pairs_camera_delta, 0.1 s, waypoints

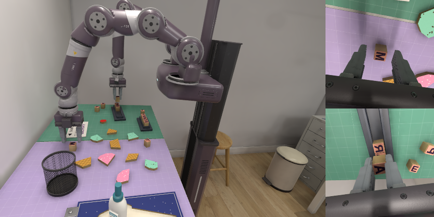R -287 -70 1096, -11 92 39, -93 5 -37, 23. L -385 129 731, -11 91 39, 97 2 23, 49. Base. Camera 1392, 11 -91 -39

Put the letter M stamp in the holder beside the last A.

R: position x=+7 y=+11 z=-15 grip=-23 | L: position x=+1 y=+10 z=+2 rotation rx=+0.0 ry=+0.0 rz=-0.2 | base forward=+1 left=+0 turn_left=+0.0
